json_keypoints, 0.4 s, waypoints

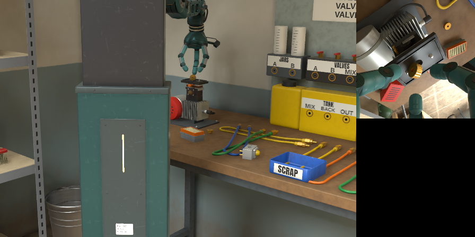R 569 -180 214, -39 7 -92, -91 15 39, 42, tips 0 -29 153, 26 15 153, -26 15 152. Base. Camera -1410 -169 505, 97 2 -24, 3 -100 1
{"arm": {"points": [615.5, -188.3, 323.9, 597.3, -184.7, 201.4, 540.9, -175.1, 225.8], "thumb": [0.0, -28.8, 152.6], "index": [25.7, 14.8, 152.6], "middle": [-25.7, 14.8, 152.2]}, "base": [0.0, 0.0, 0.000]}

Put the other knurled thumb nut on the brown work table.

{"arm": {"points": [615.6, -186.5, 324.6, 591.4, -182.9, 204.6, 546.5, -175.7, 224.1], "thumb": [0.0, -7.9, 145.8], "index": [25.6, 15.2, 152.5], "middle": [-26.0, 14.6, 152.1]}, "base": [0.3, 0.0, 0.000]}
